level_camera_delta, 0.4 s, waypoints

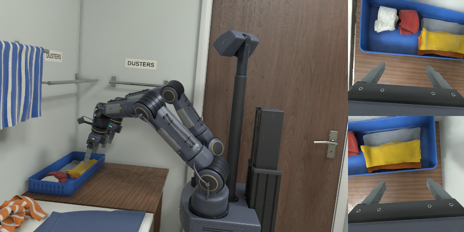R -324 401 1680, -29 96 1, 9 1 100, 100. L -346 401 1431, -28 95 17, 8 -15 99, 100. Base. Camera 552, 1 13 99, 100 -8 0

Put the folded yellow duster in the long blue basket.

R535476473501500494500 L533477453494501495500 B500500500
